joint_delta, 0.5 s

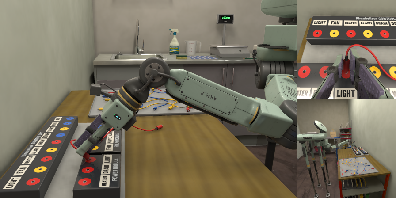R joints -73 78 66 88 111 70 -10, 868 307 79, 69 0 -73, 0 -100 0, 13. Torso joints 612. Base. Camera 768 894 357, -9 -96 -27, -100 9 0

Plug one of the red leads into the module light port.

R481497499527498508494499 B500500500
